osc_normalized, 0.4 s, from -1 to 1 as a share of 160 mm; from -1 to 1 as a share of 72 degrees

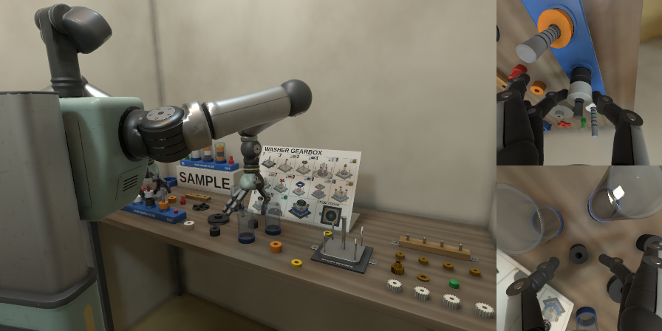R 433 -361 883, -14 -3 -99, -49 87 5, 61, tips 0 -41 145, 23 101 131, 0 38 147, -23 102 129. L 506 103 919, 25 19 -95, -70 71 -4, 32, tips 0 27 145, 23 -80 144, 0 -23 147, -23 -86 142. Base. Camera -549 -564 1291, 95 21 -22, 21 -98 -3

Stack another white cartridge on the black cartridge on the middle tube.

[0.000, 0.000, 0.000, 0.000, 0.000, 0.000, 0.03, 0.000, 0.000, 0.000, 0.000, 0.000, 0.000, 0.000, 0.000, 0.000, 0.000, 0.000, 0.000, -0.004, 0.002, -0.065, 0.000, 0.000, 0.000, 0.73, 0.000, 0.000, 0.000, 0.000, 0.000, 0.000, 0.000, 0.000, 0.000, 0.000, 0.000, 0.000, 0.000, 0.000, 0.000]
